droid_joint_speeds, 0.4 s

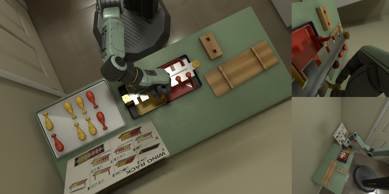R joints -40 25 98 48 -96 -106, 427 505 1014, 31 54 -78, -87 50 0, 5, tips 22 38 148, 23 72 150, 8 54 76, -13 51 67. Torso joints 695. Base. Camera 564 535 2028, -9 -8 -99, -56 83 -1

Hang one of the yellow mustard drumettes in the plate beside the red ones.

[0.04, -0.14, 0.23, 0.01, -0.09, 0.04, 1.00, 0.000, 0.000, 0.000, 0.000, 0.000, 0.000, 0.000, 0.000, 0.000, 0.000, 0.000, 0.000, 0.000, 0.000, 0.000, 0.000]
